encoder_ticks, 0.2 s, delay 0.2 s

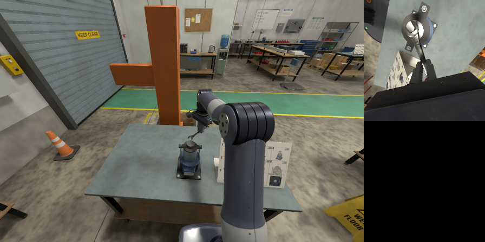R joints -9 38 63 0 79 56, 580 89 1086, 0 1 -100, 72 69 1, 12. Torso joints 541. Base. Camera 28 161 1580, 79 6 -61, 8 -100 0
1940,2480,2761,2052,2946,2682,12,541,0,0,2048

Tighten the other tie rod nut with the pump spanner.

2054,2419,2911,2049,2861,2974,0,541,0,0,2048
